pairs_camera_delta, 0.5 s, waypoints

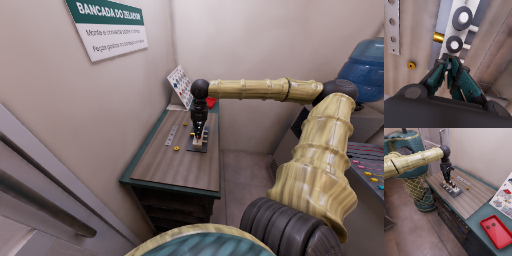R 35 17 692, -1 79 61, 99 10 -12, 9. Head -34 38. Camera 544, 0 -79 -62

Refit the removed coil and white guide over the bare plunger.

position x=+0 y=+0 z=+0 rotation rx=+0.0 ry=+0.1 rz=-0.2 grip=+10 | head pan=+0.1 tilt=+0.0
